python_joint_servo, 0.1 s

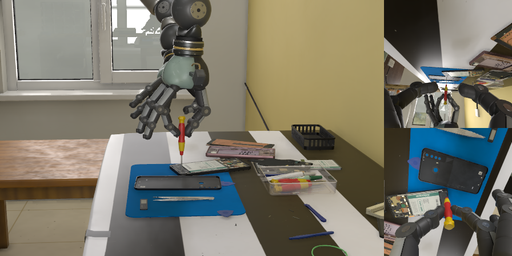R joints 101 -5 -128 108 -49 3 2, 351 32 799, -7 -1 -100, -95 -30 7, 5, tips 0 -13 144, 23 78 145, 0 11 146, -23 78 145. L joints 74 80 -119 111 -29 24 -63, 347 263 785, 0 -71 -70, 100 0 0, 29, tips 0 25 129, 23 -102 129, 0 -22 131, -23 -103 129. Torso joints 730. Base. Camera 307 -1061 1051, 6 97 -22, 100 -6 0
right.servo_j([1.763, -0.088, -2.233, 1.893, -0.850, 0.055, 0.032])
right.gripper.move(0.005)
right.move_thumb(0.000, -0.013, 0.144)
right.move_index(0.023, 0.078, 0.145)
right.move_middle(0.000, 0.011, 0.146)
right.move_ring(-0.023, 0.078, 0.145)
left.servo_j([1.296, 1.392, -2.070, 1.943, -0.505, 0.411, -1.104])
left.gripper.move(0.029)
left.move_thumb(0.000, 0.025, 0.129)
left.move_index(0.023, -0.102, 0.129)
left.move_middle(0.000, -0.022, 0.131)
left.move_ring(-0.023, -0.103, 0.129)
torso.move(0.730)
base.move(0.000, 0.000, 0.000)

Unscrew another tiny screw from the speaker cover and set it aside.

right.servo_j([1.783, -0.127, -2.232, 1.878, -0.876, 0.091, -0.456])
right.gripper.move(0.000)
right.move_thumb(0.000, 0.005, 0.135)
right.move_middle(0.000, -0.019, 0.130)
left.servo_j([1.311, 1.405, -2.063, 1.960, -0.525, 0.410, -1.098])
left.move_middle(0.000, -0.022, 0.130)
left.move_ring(-0.023, -0.102, 0.130)
torso.move(0.723)
